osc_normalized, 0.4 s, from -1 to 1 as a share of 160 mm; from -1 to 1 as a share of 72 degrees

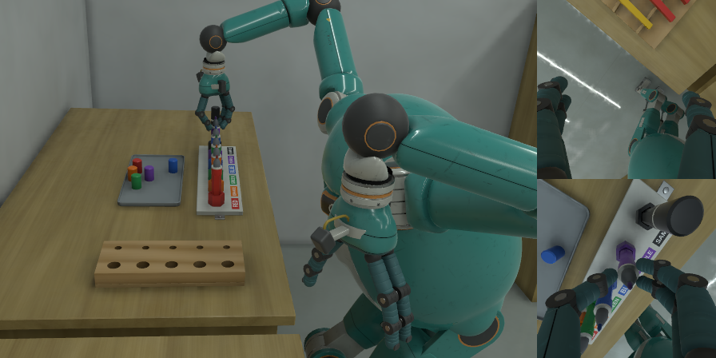R 383 -470 119, -3 -3 -100, -84 -54 4, 20, tips 0 -19 145, 12 19 146, -12 18 146. L 239 498 215, 0 0 -100, 57 -82 0, 126, tips 0 75 145, 12 -74 147, -12 -74 147. Base. Camera 434 1098 653, -12 -91 -40, -99 11 5

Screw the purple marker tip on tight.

[-0.009, 0.001, 0.019, 0.007, 0.003, 0.651, 0.53, 0.000, -0.021, 0.000, 0.000, 0.011, 0.001, 0.000, 0.017, 0.001, 0.000, 0.000, 0.000, 0.000, 0.000, 0.000, -1.00, 0.000, 0.000, 0.000, 0.000, 0.000, 0.000, 0.000, 0.000, 0.000, 0.000, 0.000, 0.000]
